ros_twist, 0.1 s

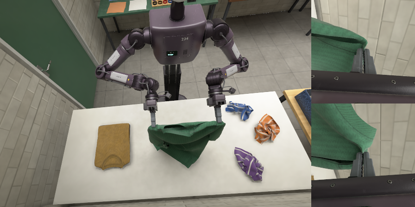R 548 -169 1304, 94 -2 -34, 34 -1 94, 2. L 552 156 1304, 94 -1 -34, 34 0 94, 2. Base. Camera 790 -112 2014, -45 -5 -89, 6 99 -9

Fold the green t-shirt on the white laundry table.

right_twist: {linear: {x: 0.143, y: 0.015, z: 0.089}, angular: {x: 0.00, y: -0.10, z: 0.00}}
right_gripper: {position: 0.000}
left_twist: {linear: {x: 0.143, y: 0.000, z: 0.092}, angular: {x: 0.05, y: -0.17, z: 0.00}}
left_gripper: {position: 0.001}
cmd_vel: {linear: {x: 0.000, y: 0.000}, angular: {z: 0.00}}
